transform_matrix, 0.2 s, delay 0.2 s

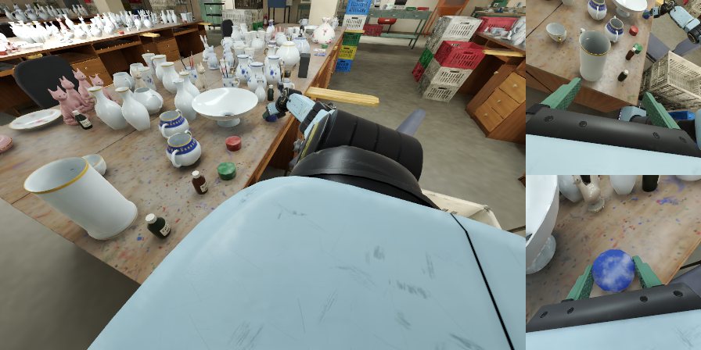R 348 -880 818, 58 -45 -68, -62 -79 0, 67. L 476 47 1095, 3 -76 -65, -98 -14 11, 110. Camera 53 -74 1265, 27 -63 -73, -92 -39 0
right matrix: 0.532 -0.616 0.581 0.348 -0.419 -0.788 -0.452 -0.880 0.736 -0.003 -0.677 0.818; gripper: 0.067
left matrix: 0.177 -0.984 0.031 0.476 -0.641 -0.139 -0.755 0.047 0.747 0.113 -0.655 1.095; gripper: 0.110

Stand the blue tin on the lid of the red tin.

right matrix: 0.554 -0.571 0.606 0.326 -0.387 -0.821 -0.420 -0.846 0.737 -0.002 -0.676 0.846; gripper: 0.057
left matrix: 0.176 -0.984 0.032 0.475 -0.641 -0.139 -0.755 0.047 0.747 0.113 -0.655 1.095
